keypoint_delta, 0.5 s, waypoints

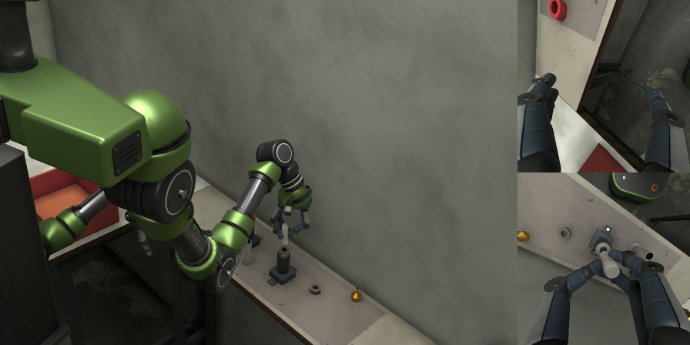R 118 1026 1251, -10 99 -7, -98 -9 20, 0, tips 0 -9 142, 12 15 148, -12 -3 142. L -245 1124 1363, 37 84 39, -38 52 -76, 126, tips 0 75 145, 12 -74 147, -12 -74 147. Base. Camera 2027, 2 55 83, 100 -4 0

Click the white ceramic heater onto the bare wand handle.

R502498501497500498497500498t500513494i500477490m500496497 L500500500 B500500500
